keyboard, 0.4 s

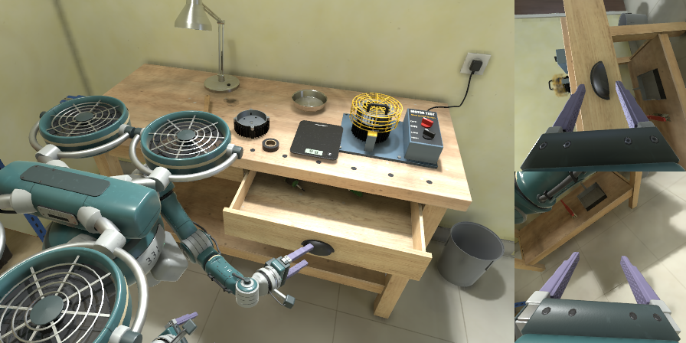R -146 897 391, 36 72 60, 59 32 -74, 80. L 144 847 591, 75 21 63, -16 98 -14, 58. Camera 905, 0 66 75, 100 0 0

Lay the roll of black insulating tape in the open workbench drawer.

R> r8 L> r9
